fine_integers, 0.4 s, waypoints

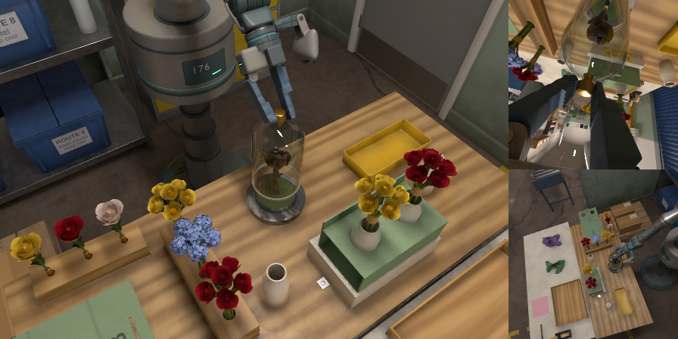R 645 -33 312, 68 -4 -73, 6 100 0, 27. Base. Camera 1134 -400 883, -54 32 -78, 52 85 -1
64520,-3288,31181,735,23925,-241,2664,0,0,0

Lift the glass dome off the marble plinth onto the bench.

65603,-1637,44952,373,23844,-190,0,1,-4,0
